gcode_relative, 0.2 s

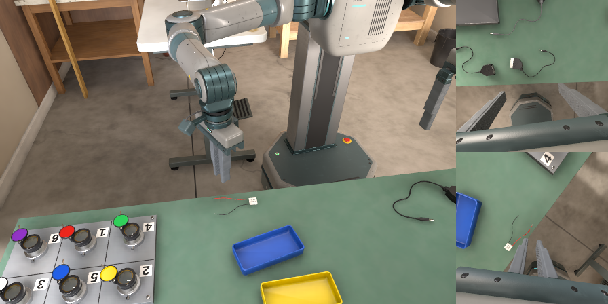R 564 -624 77, -1 1 -100, -93 -36 0, 20. L 669 -104 219, 0 0 -100, 0 -100 0, 128. Camera 1156 -731 681, -73 15 -66, 23 97 -3

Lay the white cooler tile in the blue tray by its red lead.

T1 G91 G1 X9.3 Y-14.3 Z-16.9 A0.3 B-0.1 C-8.1 S20.2
